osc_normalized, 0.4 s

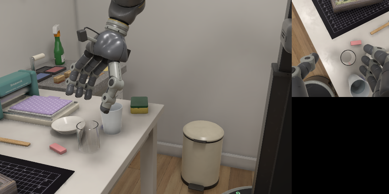R 393 -580 171, 39 -24 -89, -50 -86 1, 106, tips 0 -65 176, 30 64 178, 0 64 178, -30 63 178. Camera 1012 -217 448, -88 -30 -37, -33 95 0

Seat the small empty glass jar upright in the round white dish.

[-0.112, -0.150, -0.222, 0.033, 0.051, 0.096, -0.39, 0.000, 0.000, 0.000, 0.000, 0.000, 0.000, 0.000, 0.000, 0.000, 0.000, 0.000, 0.000]
